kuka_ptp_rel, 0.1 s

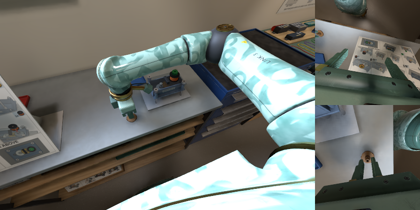R joints 98 15 -97 102 115 -100 27, 442 -11 863, 0 0 -100, -100 -2 0, 22. L joints 147 69 -108 115 164 -132 95, 402 337 1106, 0 -1 -100, 1 100 -1, 110. Torso joints 255. Base. Head -21 55. Camera 169 -26 1278, 53 -20 -82, -36 -93 0

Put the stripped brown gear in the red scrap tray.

R: PTP_REL {A1 -0.41, A2 0.01, A3 -0.17, A4 -0.08, A5 -0.56, A6 0.26, A7 -0.13}
